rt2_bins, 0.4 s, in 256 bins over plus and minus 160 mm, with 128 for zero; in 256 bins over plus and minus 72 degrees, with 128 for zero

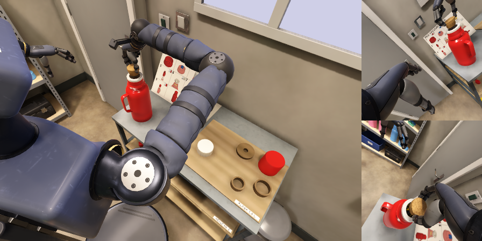R 581 32 326, 0 0 -100, 62 78 0, 46, tips 15 14 124, 24 74 125, 7 75 125, -10 42 56, -22 42 51. L 529 362 291, 21 -15 -97, -79 55 -26, 96, tips 15 12 123, 21 -106 124, 4 -106 125, -13 -107 122, -28 -104 102. Camera -62 -322 817, 62 12 -78, 23 -97 3

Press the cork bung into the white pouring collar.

0 127 128 114 128 128 128 172 128 128 128 128 128 128 128 128 128 128 128 128 128 128 128 128 128 128 128 128 128 0 128 128 128 128 128 128 128 128 128 128 128 128 128 128 128
